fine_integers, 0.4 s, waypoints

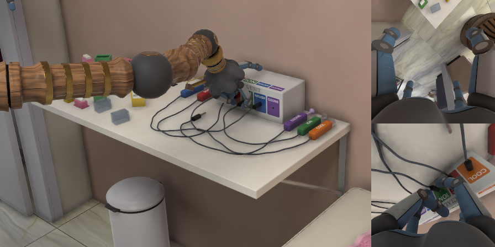R 998 -262 938, 50 0 -87, 87 1 50, 84, tips 0 35 122, 22 0 179, 0 139 161, -23 -1 179. L 663 543 1244, 0 0 -100, 0 -100 0, 195, tips 0 110 179, 110 0 179, 0 -110 179, -110 0 179. Base. Camera -385 -1433 1783, 62 64 -45, 69 -72 -7
99818,-26248,93848,19166,19321,5137,8426,0,3488,12225,2180,19,17852,1,13875,16121,-2287,-54,17884,66271,54334,124377,31401,0,-40,19540,0,10978,17881,10985,-2,17878,0,-10985,17878,-10983,0,17879,0,0,0

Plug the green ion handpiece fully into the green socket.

99114,-26437,93296,19167,19306,5254,8463,0,3461,12229,2194,27,17850,1,14006,16007,-2286,-46,17872,66242,54252,124435,31417,-1,-23,19540,0,10979,17881,10986,-2,17877,0,-10987,17877,-10986,0,17877,13,0,-1
